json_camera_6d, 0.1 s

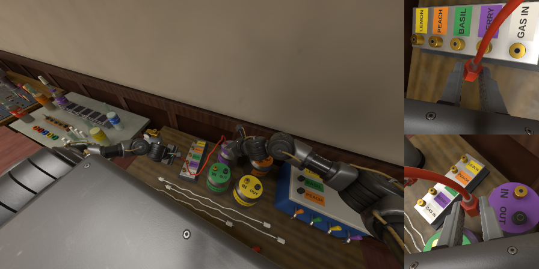R 124 53 694, -40 1 92, 81 -47 35, 21. L -142 138 845, 41 27 87, -34 93 -14, 21. Base. Camera 1610, 0 -64 -77
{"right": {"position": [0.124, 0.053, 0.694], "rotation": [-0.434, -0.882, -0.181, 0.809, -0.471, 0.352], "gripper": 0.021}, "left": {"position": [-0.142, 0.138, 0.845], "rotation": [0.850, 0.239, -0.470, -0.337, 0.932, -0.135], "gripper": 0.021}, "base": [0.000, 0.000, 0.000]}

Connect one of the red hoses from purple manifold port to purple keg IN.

{"right": {"position": [0.134, 0.036, 0.703], "rotation": [-0.387, -0.903, -0.186, 0.844, -0.428, 0.323], "gripper": 0.000}, "left": {"position": [-0.137, 0.134, 0.836], "rotation": [0.856, 0.061, -0.513, -0.199, 0.956, -0.217], "gripper": 0.000}, "base": [0.000, 0.000, 0.000]}
